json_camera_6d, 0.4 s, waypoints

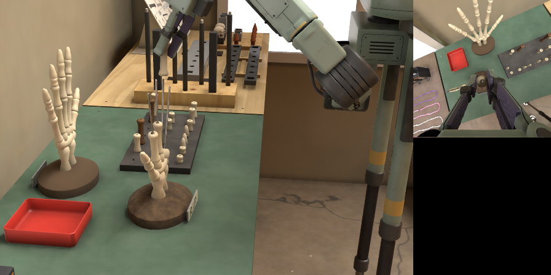R -88 -192 1259, -46 78 43, 45 -21 87, 18. Base. Camera 1491, 1 -92 -40
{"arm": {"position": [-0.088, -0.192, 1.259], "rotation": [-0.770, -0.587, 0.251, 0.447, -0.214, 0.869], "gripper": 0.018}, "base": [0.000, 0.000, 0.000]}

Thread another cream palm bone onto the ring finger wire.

{"arm": {"position": [-0.089, -0.172, 1.264], "rotation": [-0.771, -0.585, 0.252, 0.447, -0.215, 0.868], "gripper": 0.010}, "base": [0.000, 0.000, 0.000]}
